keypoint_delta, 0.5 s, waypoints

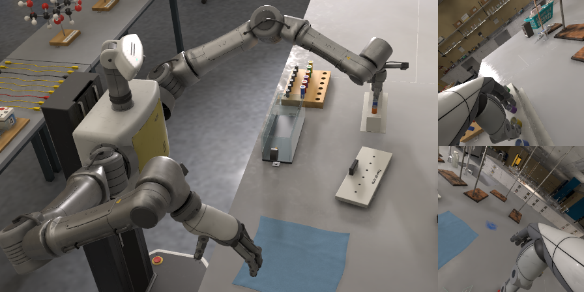R -67 881 761, 0 100 0, 96 0 -29, 104, tips 9 -10 133, 25 112 135, 7 113 135, -11 113 131. L 430 1040 1569, 0 100 0, -22 0 -98, 39, tips 14 -22 134, 26 -76 136, 7 -79 135, -11 -45 63. Base. Camera 1184, -6 61 79, 100 9 0

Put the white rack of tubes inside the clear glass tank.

R500500501501500499501500499 L412443491501501513496501485t501484497i499507499m500508498r500499497 B500500500
